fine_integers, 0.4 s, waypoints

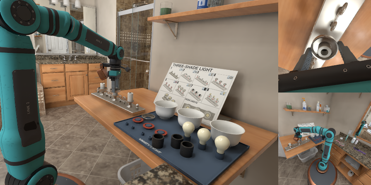R 432 401 892, 0 0 -100, -38 -92 0, 66. Base. Camera 299 -630 1156, 26 93 -26, 96 -26 5
43161,40059,89188,30781,-6133,-42,6598,0,0,0

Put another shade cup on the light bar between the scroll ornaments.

43161,40059,86988,30791,-6134,-22,5598,1,-1,0
